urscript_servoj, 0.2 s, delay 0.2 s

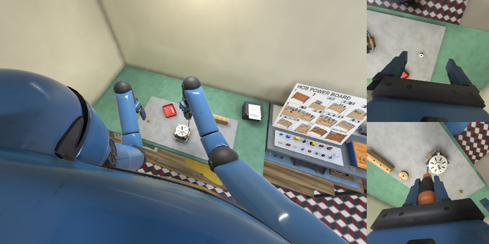R joints -44 40 64 0 -104 -16, 497 185 228, 0 0 -100, -86 51 0, 30. L joints 40 11 99 0 -109 -34, 400 480 164, 0 0 -100, -10 99 0, 94. Torso joints 803. Base. Head 25 60. Camera 90 28 912, 45 21 -87, 43 -90 0
servoj([-0.7647, 0.6965, 1.1104, 0.0014, -1.8089, -0.2710]) # right
rq_move(173) # right
servoj([0.6897, 0.1861, 1.7223, -0.0019, -1.9089, -0.5886]) # left
rq_move(0) # left
set_torso([0.803])
set_base([0.000, 0.000, 0.0000])
set_head([0.4405, 1.0528])

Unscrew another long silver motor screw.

servoj([-0.7669, 0.7031, 1.1006, 0.0020, -1.8048, 0.6675]) # right
rq_move(189) # right
set_base([0.000, 0.000, -0.0004])
set_head([0.4384, 1.0529])
